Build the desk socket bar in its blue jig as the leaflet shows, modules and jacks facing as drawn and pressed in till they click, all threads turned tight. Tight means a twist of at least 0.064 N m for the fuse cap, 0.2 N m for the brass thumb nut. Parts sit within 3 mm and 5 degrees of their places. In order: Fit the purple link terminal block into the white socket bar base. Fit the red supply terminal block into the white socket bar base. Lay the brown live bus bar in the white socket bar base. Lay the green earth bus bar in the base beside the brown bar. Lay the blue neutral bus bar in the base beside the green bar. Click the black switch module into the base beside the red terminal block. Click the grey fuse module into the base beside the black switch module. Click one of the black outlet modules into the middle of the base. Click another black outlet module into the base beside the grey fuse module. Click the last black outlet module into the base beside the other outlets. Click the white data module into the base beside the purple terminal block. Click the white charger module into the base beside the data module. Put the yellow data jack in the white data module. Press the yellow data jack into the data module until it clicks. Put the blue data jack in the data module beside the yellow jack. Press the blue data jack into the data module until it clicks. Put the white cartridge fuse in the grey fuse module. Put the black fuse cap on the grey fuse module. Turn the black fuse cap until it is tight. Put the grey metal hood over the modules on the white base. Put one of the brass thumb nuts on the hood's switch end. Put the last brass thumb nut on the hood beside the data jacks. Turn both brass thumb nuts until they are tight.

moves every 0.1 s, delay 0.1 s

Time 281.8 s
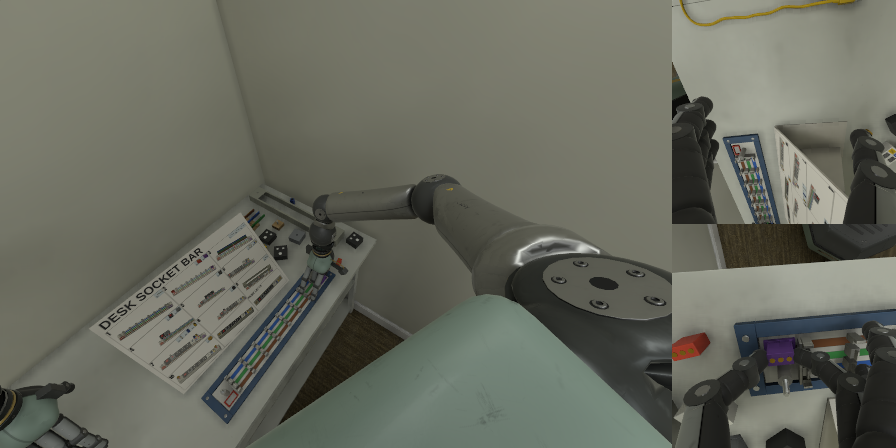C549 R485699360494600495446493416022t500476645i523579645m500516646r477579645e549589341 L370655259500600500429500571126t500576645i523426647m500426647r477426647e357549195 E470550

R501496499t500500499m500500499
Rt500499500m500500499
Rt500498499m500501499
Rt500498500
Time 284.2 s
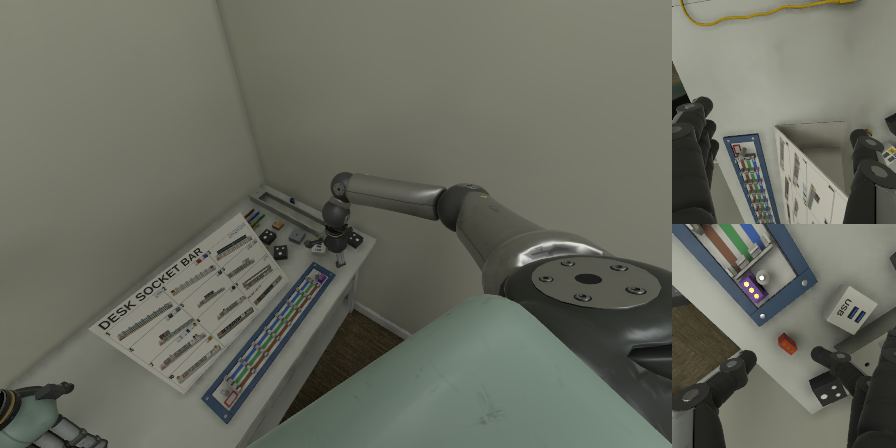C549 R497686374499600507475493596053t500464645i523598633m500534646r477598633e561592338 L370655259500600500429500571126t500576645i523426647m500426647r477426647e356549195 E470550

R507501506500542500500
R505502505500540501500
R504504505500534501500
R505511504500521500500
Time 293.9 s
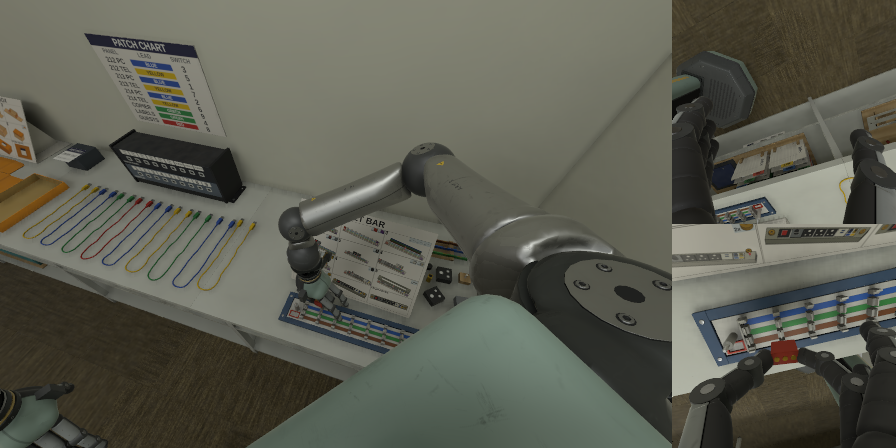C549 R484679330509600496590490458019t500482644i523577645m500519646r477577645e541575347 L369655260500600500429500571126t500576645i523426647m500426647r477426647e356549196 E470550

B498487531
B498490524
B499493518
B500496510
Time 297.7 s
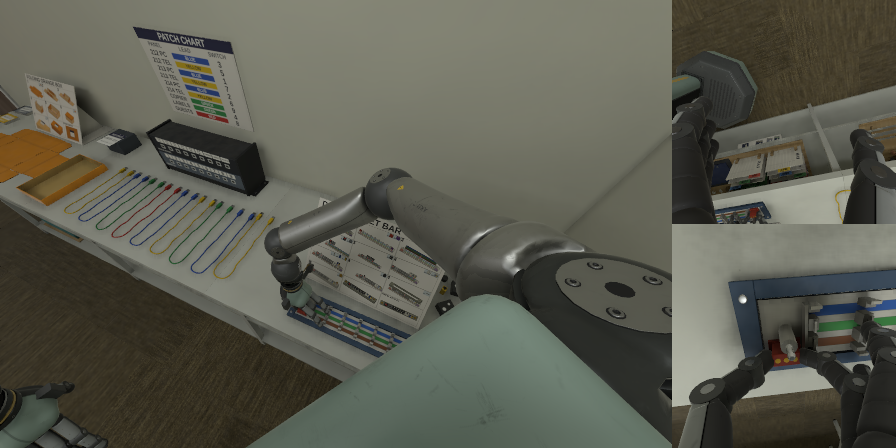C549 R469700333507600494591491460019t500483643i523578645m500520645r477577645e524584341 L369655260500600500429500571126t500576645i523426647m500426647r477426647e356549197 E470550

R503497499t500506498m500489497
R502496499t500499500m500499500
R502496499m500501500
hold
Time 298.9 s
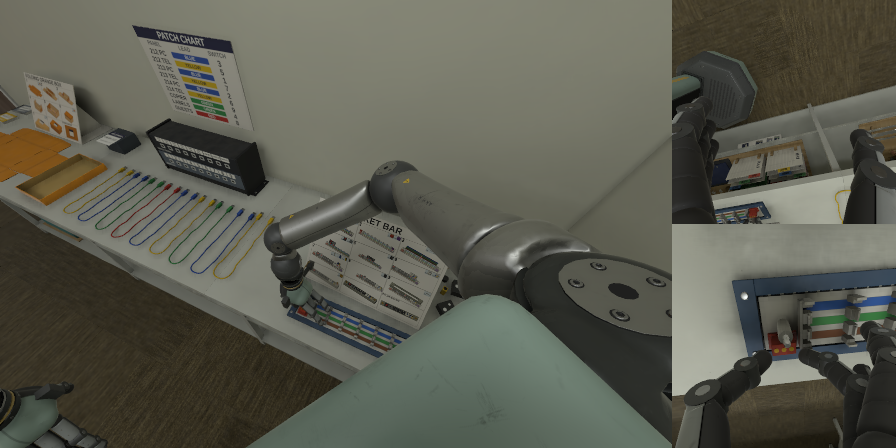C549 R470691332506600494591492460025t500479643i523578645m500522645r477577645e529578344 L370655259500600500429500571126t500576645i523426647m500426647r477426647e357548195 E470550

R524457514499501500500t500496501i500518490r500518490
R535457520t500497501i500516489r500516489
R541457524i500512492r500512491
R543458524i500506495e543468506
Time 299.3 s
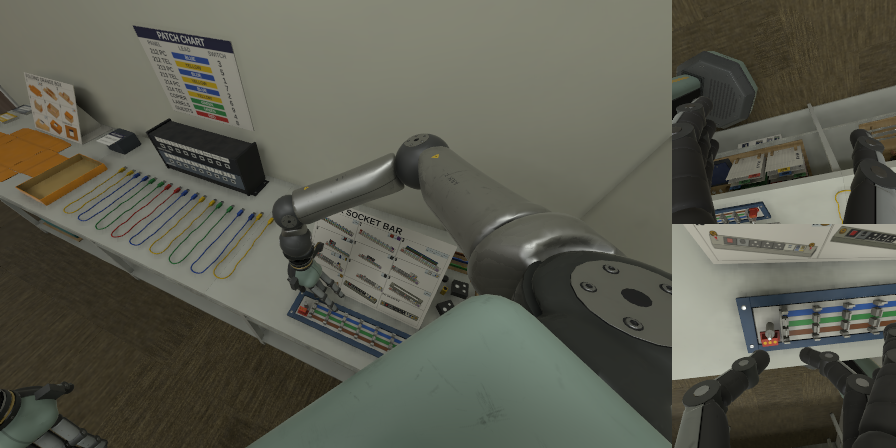C549 R482673339506600494591492459029t500476644i523598633m500523646r477598634e546566349 L370655259500600500429500571126t500576645i523426647m500426647r477426647e357548196 E470550

R543458524m500501500r500502498e538459504
R543458524e538455500
R542458524i500501499
R542458525i500501499e536460492
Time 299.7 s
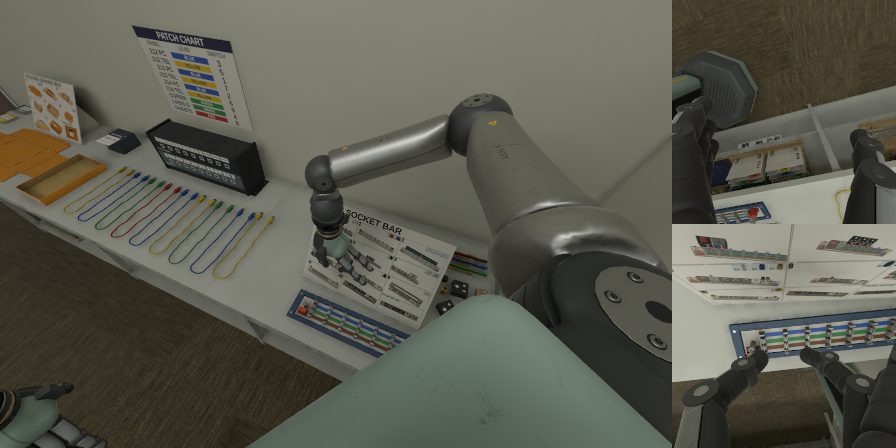C549 R502653351505600493591492459030t500476645i523602630m500524646r477596635e564550349 L370656259500600500429500571126t500576645i523426647m500426647r477426647e356549196 E470550

R543459524e533465489
R542458524500501499500e534469486
R543459524e530475485
R543461525e530481484
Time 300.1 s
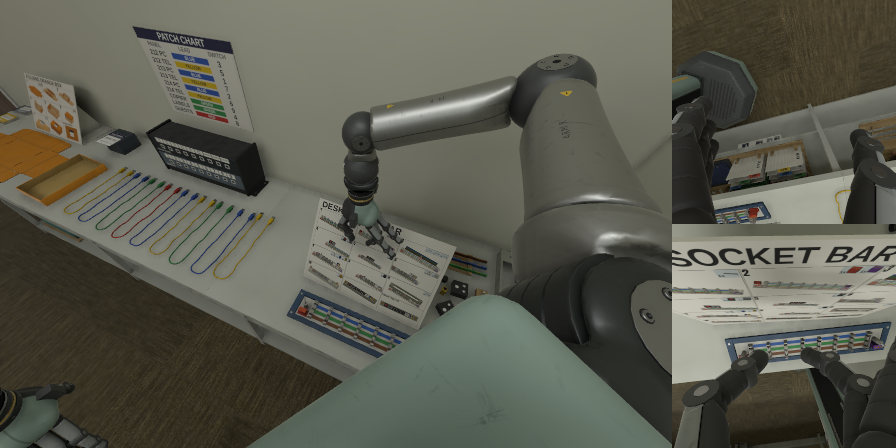C549 R518636360506600493591492458031t500476645i523601630m500524646r477596635e580535342 L369655259500600500429500571126t500576645i523426647m500426647r477426647e356548195 E470550

R546469529
R549481532
R551497534500501499500
R550512534500503499500
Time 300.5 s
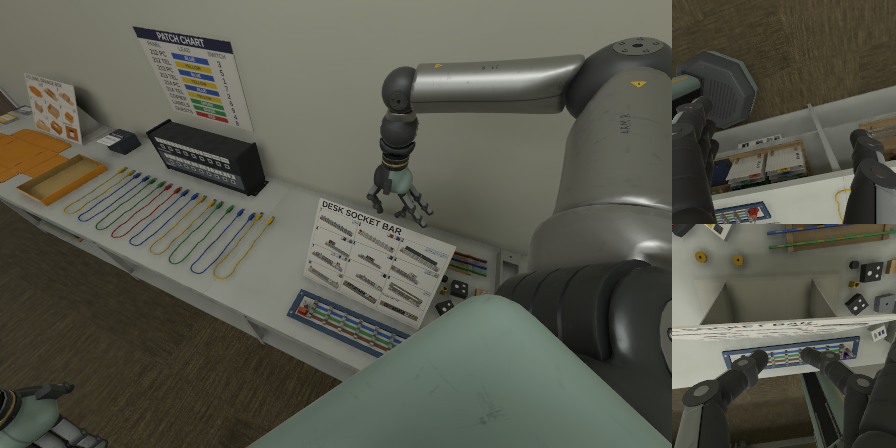C549 R541626375506600493590492458031t500475645i523601630m500524646r477596635e591534336 L369655260500600500429500571126t500576645i523426647m500426647r477426647e356549196 E470550

R548524529501509500500
R545533524501517500500
R543542518502529500500
R539548514502538500500
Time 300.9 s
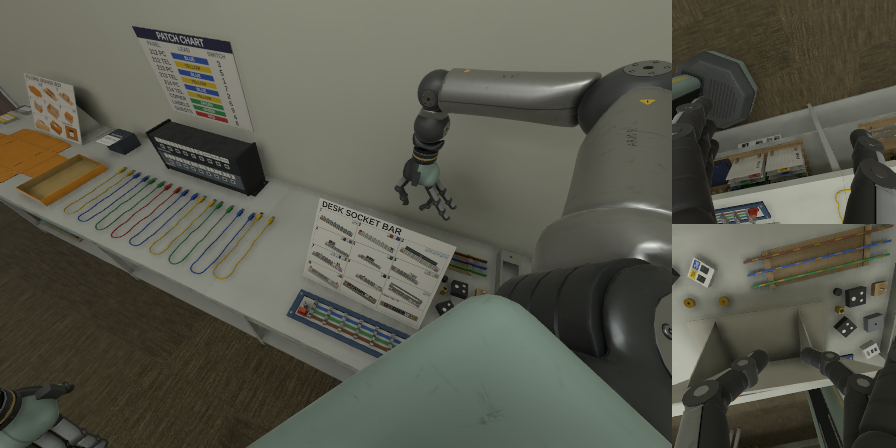C549 R561640386503600492577492436031t500475645i523601630m500524646r477596635e596542334 L369655259500600500429500571126t500576645i523426647m500426647r477426647e356549195 E470550

R537551510503541499500
R536551509503541499500
R536550508502541500500
R535550508502540499500
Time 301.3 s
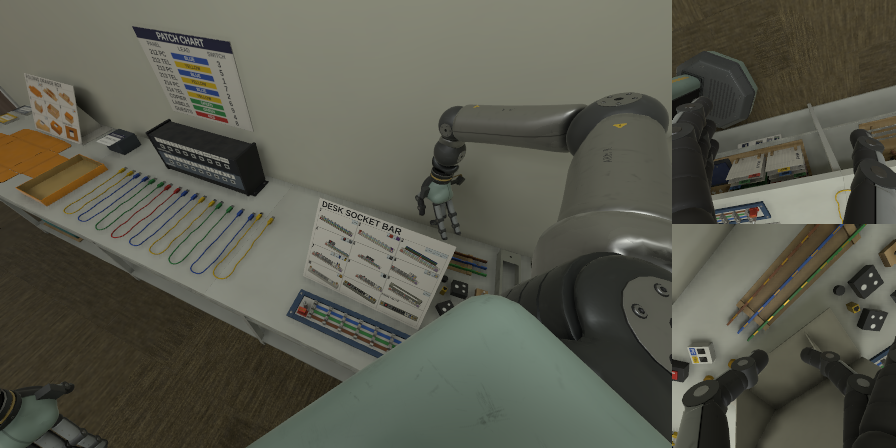C549 R575660390500600493533493406031t500475645i523601630m500524646r477596635e596552334 L369655259500600500429500571126t500576645i523426647m500426647r477426647e356549196 E470550

R535551509502540499500
R533549508502538499500
R525543505502530499500
R515537503502521499500
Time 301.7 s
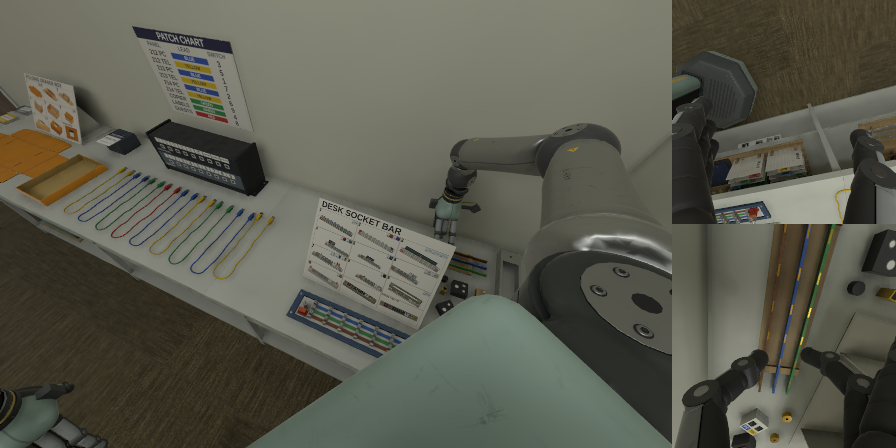C549 R591681394498600495475495403031t500475645i523601630m500524646r477596635e590565336 L369655259500600500429500571126t500576645i523426647m500426647r477426647e356549195 E470550

R507529501501511499500
R503522499501503500500
R500512499
hold
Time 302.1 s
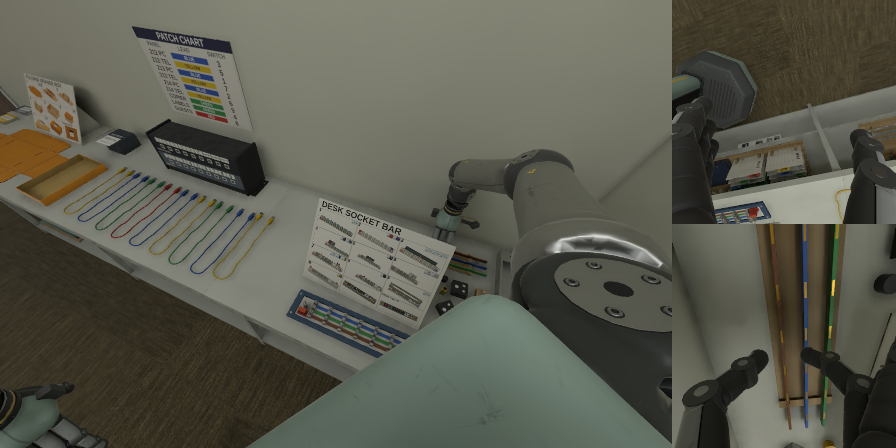C549 R594693395498600496462496408031t500475645i523601630m500524646r477596635e584574337 L369655259500600500429500571126t500576645i523426647m500426647r477426647e356549195 E470550

hold
hold
hold
hold
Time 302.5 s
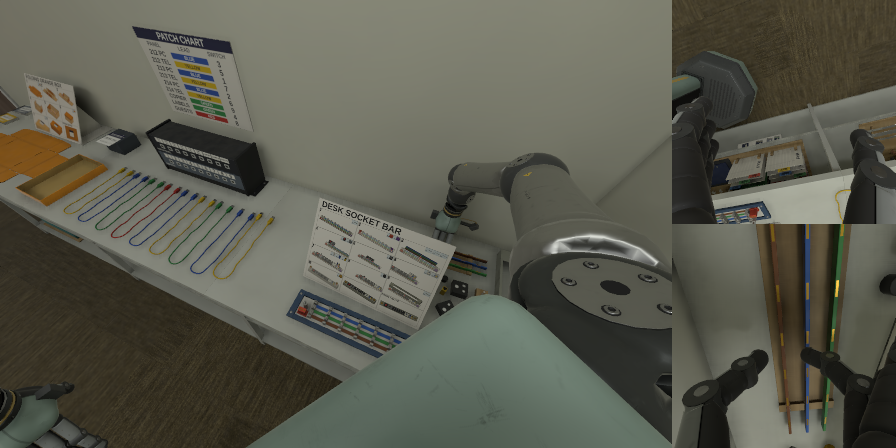C549 R594694395498600497462496407031t500475645i523601630m500524646r477596635e584574337 L369655259500600500429500571126t500576645i523426647m500426647r477426647e356549196 E470550

R499498499
hold
hold
hold
R501505498t500503500m500497500r500507494
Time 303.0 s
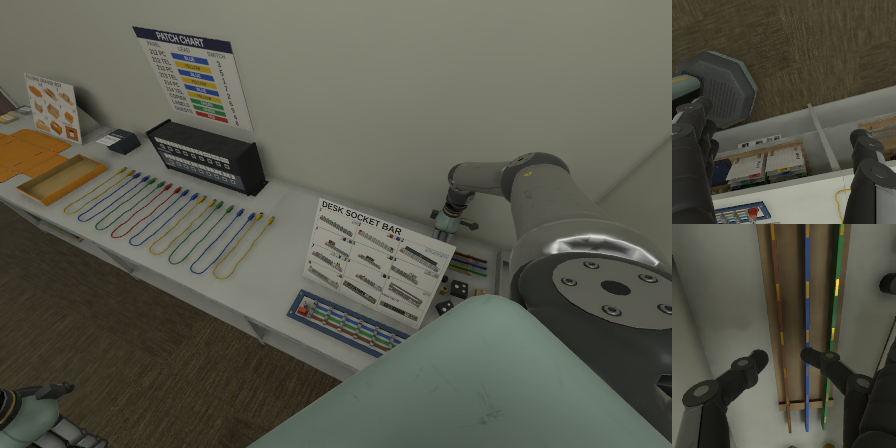C549 R593694395498600497462496407031t500475645i523601630m500524646r477596635e584574337 L369655259500600500429500571126t500576645i523426647m500426647r477426647e356549196 E470550

R503510497500501500500t500504500m500496500
R502513497t500504500
R501512499t500504500m500496500
R500511499t500504500m500496500
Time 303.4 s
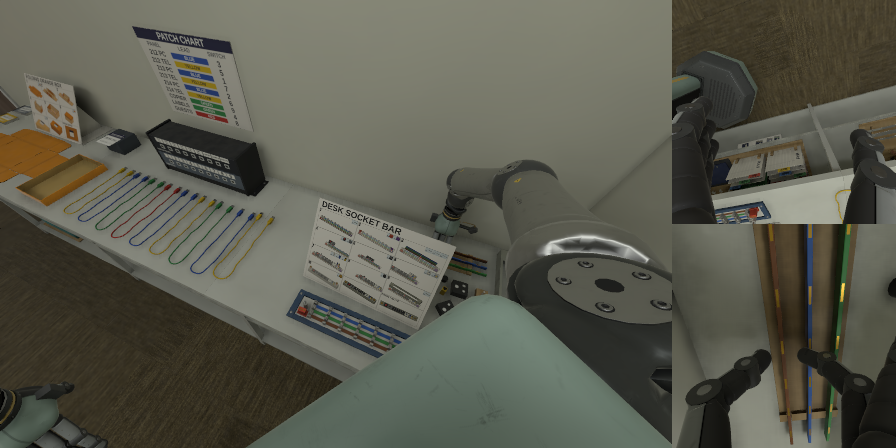C549 R594700395498600497462496408022t500480645i523601630m500519646r477600631e581579337 L369655259500600500429500571126t500576645i523426647m500426647r477426647e356549196 E470550

R500510498t500504500m500496500
R500506498t500504500m500496500
Rt500504500m500496500
Rt500504500m500496500
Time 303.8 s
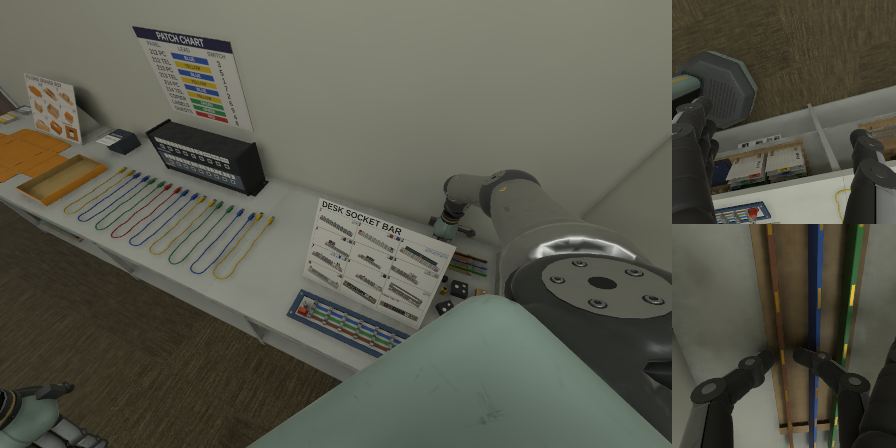C549 R594702394498600497462496408014t500483645i523601630m500515646r477601631e578583337 L369655259500600500429500571126t500576645i523426647m500426647r477426647e356549195 E470550

Rt500504500m500496500
Rt500504500m500496500
Rt500504500m500496500
Rt500504500m500496500
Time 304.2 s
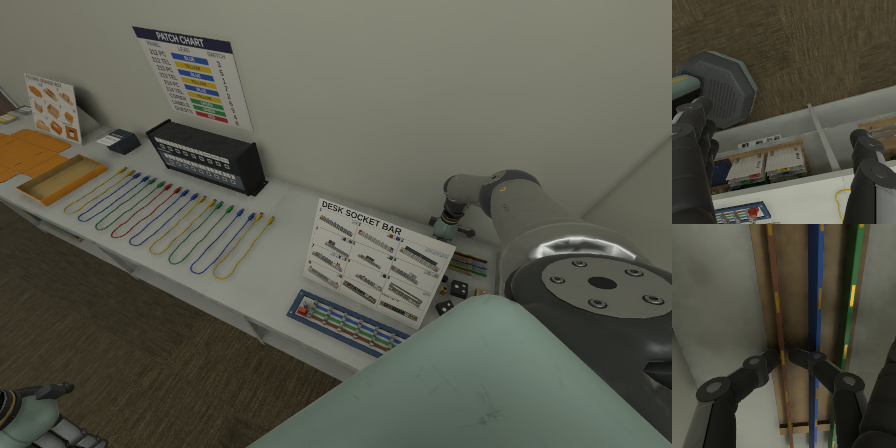C549 R594702395498600497462496408005t500488645i523601630m500510646r477601631e578583337 L369655259500600500429500571126t500576645i523426647m500426647r477426647e356549195 E470550

Rt500504500m500496500
Rt500502500m500496500
Rt500503499i500501499m500495498
Rt500508496i500498501m500486493r500499501
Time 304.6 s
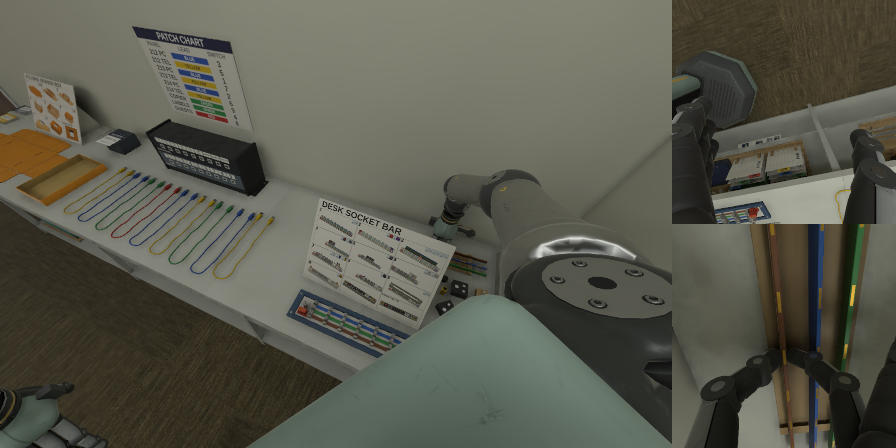C549 R594702395498600497462496408002t500489645i523601631m500509647r477601631e578583337 L369655259500600500429500571126t500576645i523426647m500426647r477426647e356549196 E470550

Rt500514493i500495504m500479488r500496504
Rt500515492i500493506m500479488r500493506
Rt500515493i500494504m500478489r500492506
Ri500496503m500479489r500494505
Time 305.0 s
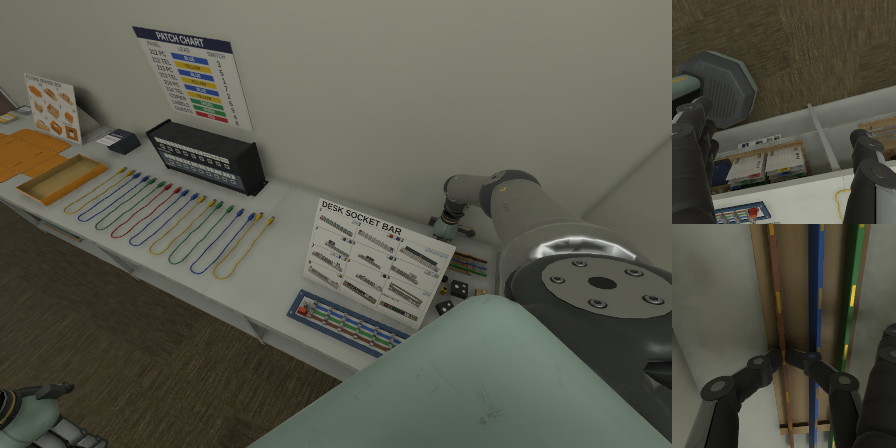C549 R594702395498600497462496408000t500491644i523593637m500507646r477595636e578583337 L369655259500600500429500571126t500576645i523426647m500426647r477426647e356549195 E470550

Ri500497502r500494504
Ri500495503r500494504
Ri500497502
R500492498i500497502r500496503
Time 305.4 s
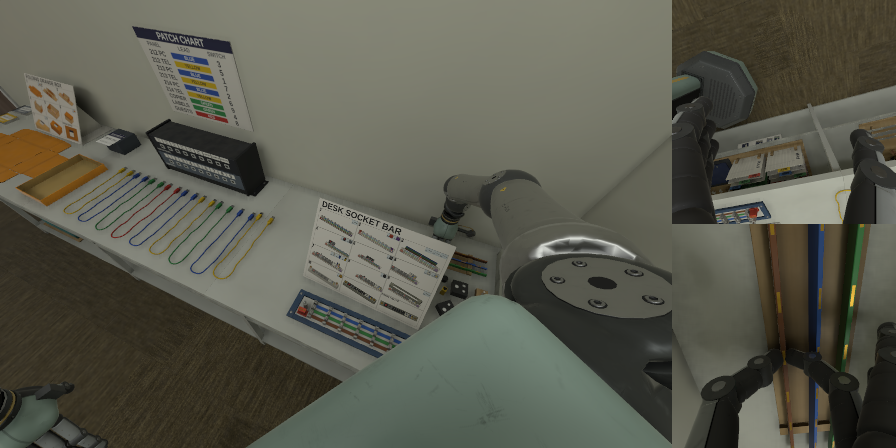C549 R594702395498600497462496408000t500491644i523588641m500508646r477588640e578583337 L369655259500600500429500571126t500576645i523426647m500426647r477426647e356549196 E470550

R500481498i500497502
R497469499
R490458499i500499500r500502499
R481451498
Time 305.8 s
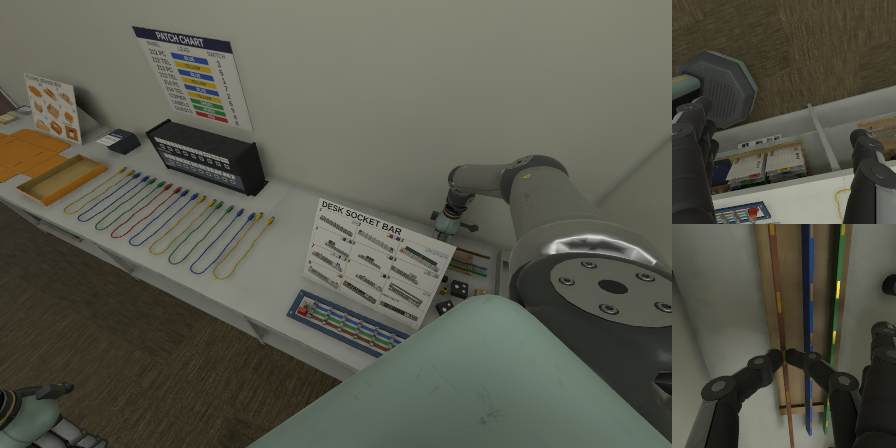C549 R592690395498600497462497408000t500491644i523585642m500508646r477586642e587571336 L369655259500600500429500571126t500576645i523426647m500426647r477426647e356549195 E470550

R474446499i500499500
R469444500i500497502
R468444499i500495502
R468444499
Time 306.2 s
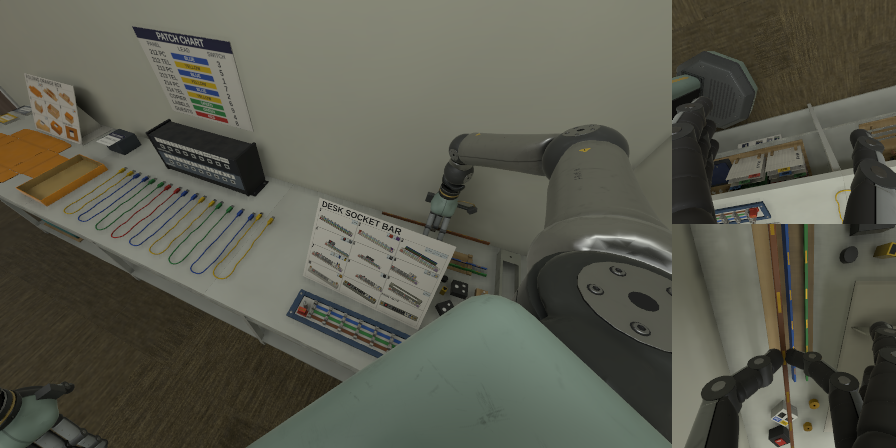C549 R578664395498600497462497408000t500491644i523582644m500508646r477587641e596557334 L369655259500600500429500571126t500576645i523426647m500426647r477426647e356549196 E470550

R469444500
R468444500i500497501
R468445499
R465446495498501500500e488470507
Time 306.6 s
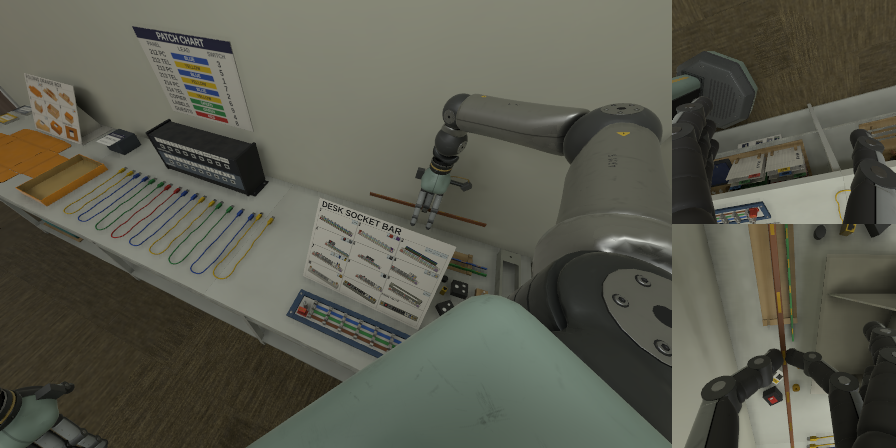C549 R566643395498600497462497408000t500491644i523579644m500508646r477587641e597549334 L369655259500600500429500571126t500576645i523426647m500426647r477426647e356549196 E470550

R463451487e488464506
R461457476498501500500e493472502
R460471464497501500500e496481500
R461483456497501501500e500488498
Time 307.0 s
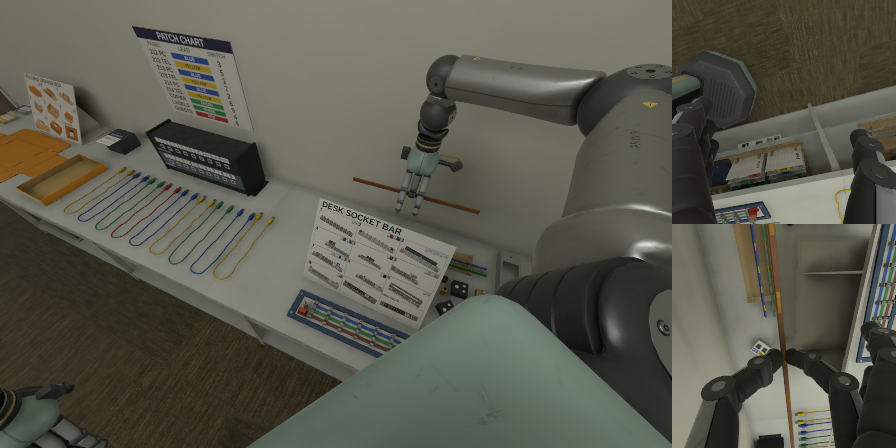C549 R549626386498600495460494408000t500491644i523578645m500508646r477587641e595537334 L370655259500600500429500571126t500576645i523426647m500426647r477426647e356549195 E470550

R463495451496502501500e501496499
R468508448496502501500e501503500
R472521448e500507501
R477532452
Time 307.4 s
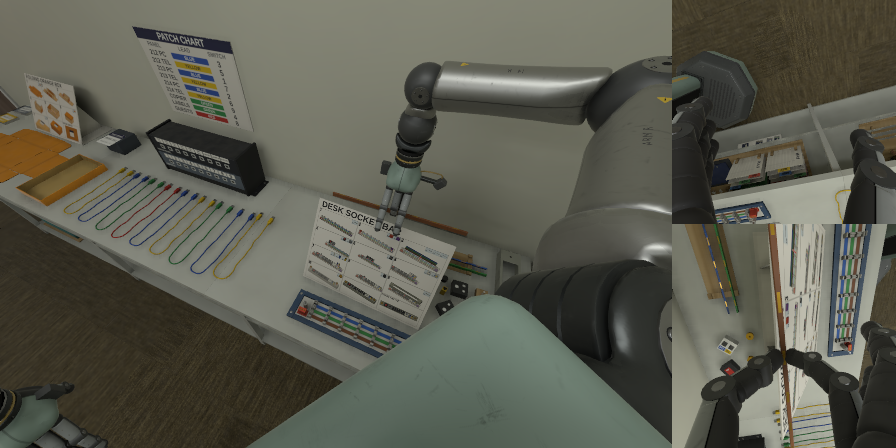C549 R534628365497600491458491410000t500491644i523578645m500508646r477587641e596538333 L369655260500600500429500571126t500576645i523426647m500426647r477426647e356549196 E470550

R483541454
R487545457
R489547457
R490547458499500501500
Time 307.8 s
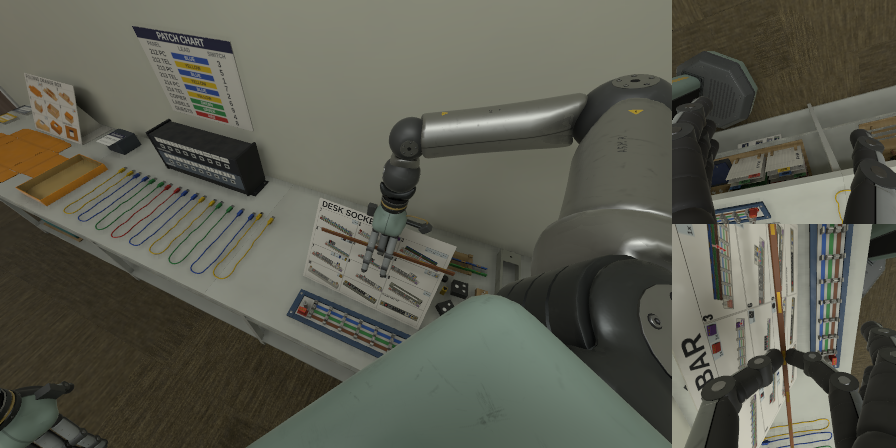C549 R527650344497600490458490410000t500491644i523578645m500508646r477587641e594544336 L369655260500600500429500571126t500576645i523426647m500426647r477426647e356548196 E470550

R490547458
R489546459e486529508 Le501500502
R489546458500500501500e483533508
R490546459e478530509
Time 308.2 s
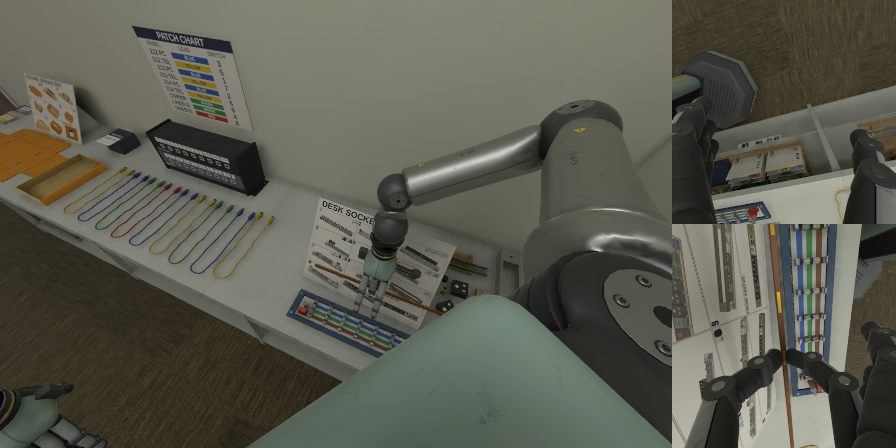C549 R522671326497599490458489410000t500491644i523578645m500508646r477587641e587557340 L369655260500600500429500571126t500576645i523426647m500426647r477426647e356548196 E470550

R490545460e474529509
R491543463e474530507
R492538469
R495531479
